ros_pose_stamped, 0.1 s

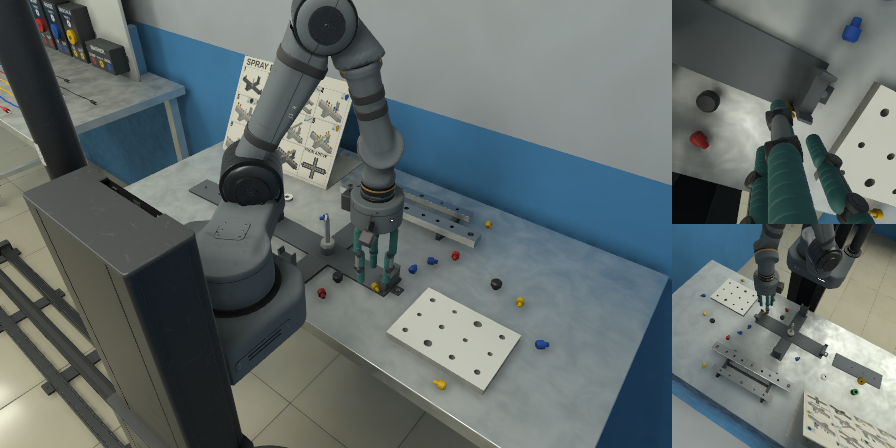R 357 -68 69, 0 1 -100, 92 -39 0, 44. Base. Camera -273 -501 777, 61 51 -61, 64 -77 -1
pose: {position: {x: 0.3569, y: -0.0680, z: 0.0692}, orientation: {x: -0.832, y: -0.554, z: -0.003, w: 0.001}}
gripper: {position: 0.0442}
base: {forward: 0.0000, left: 0.0000, turn_left: 0.000}

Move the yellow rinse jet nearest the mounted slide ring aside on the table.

pose: {position: {x: 0.3569, y: -0.0680, z: 0.0642}, orientation: {x: -0.833, y: -0.554, z: -0.002, w: 0.001}}
gripper: {position: 0.0362}
